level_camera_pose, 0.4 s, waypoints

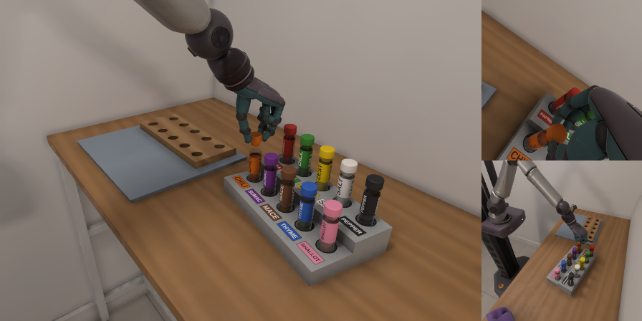R 38 296 651, 0 100 0, 83 0 55, 19, tips 16 28 124, 25 62 125, 5 61 125, -10 43 56, -22 42 51. Base. Camera 435, 1 48 88, 100 -2 0
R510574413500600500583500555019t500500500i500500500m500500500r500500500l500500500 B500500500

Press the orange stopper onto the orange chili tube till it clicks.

R510578413500600500583500555004t503529489i497484494m500487494r500499501
